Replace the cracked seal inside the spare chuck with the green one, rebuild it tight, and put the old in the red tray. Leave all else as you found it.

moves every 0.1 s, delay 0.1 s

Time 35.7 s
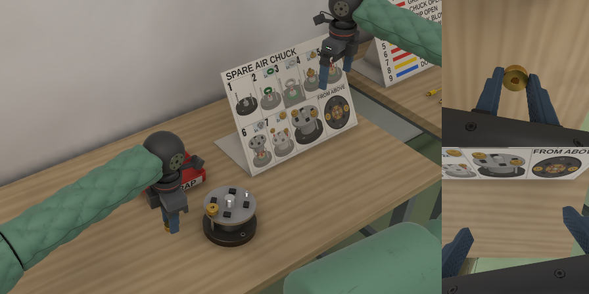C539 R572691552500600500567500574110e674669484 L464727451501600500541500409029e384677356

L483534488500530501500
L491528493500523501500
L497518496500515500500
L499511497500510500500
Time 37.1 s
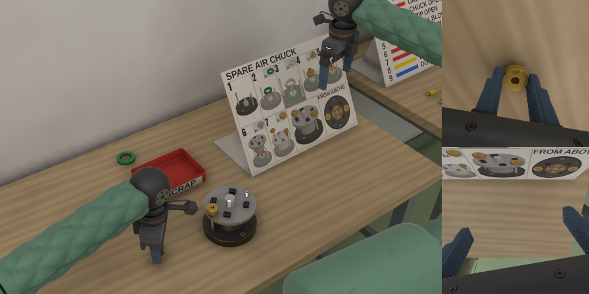C539 R572691552500600500567500574110e674669484 L457745447500600500495500400029e377693349

hold
L500500499
hold
L500499499
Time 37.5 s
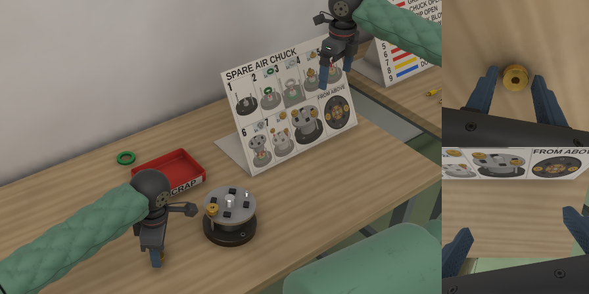C539 R572691552500600500567500574110e674669484 L457747447500600500495500400042e377694349

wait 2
L500493498
L501486499501503500500
L503475501501518500500e504491506
L507468503500534500500e506489511
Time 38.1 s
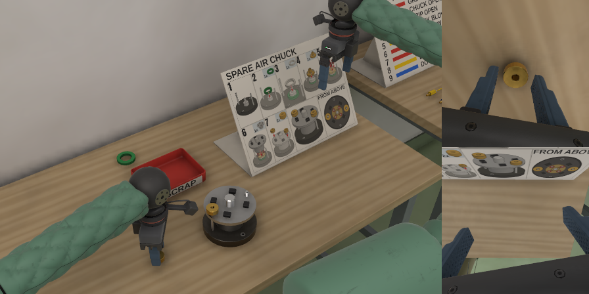C539 R572691552500600500567500574110e674669484 L457744447500600500493500400042e377693349

L514466507500543500500e509491519
L520467511500548500500
L525472514500549500500
L528476515500549500500e516501535
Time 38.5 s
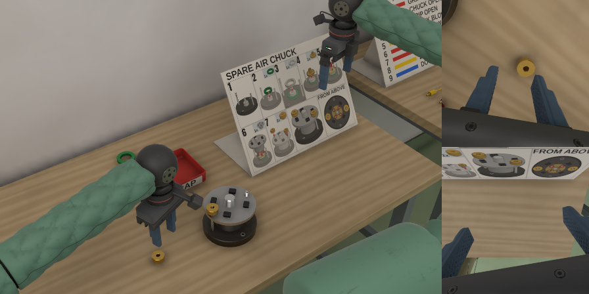C539 R572691552500600500567500574110e674669484 L463730450500600500437500422042e381688356

L530480516500549500500e518500536
L532482517500550500500e520504539
L533487518500550500500e521507539
L532491517500546499500e521510537
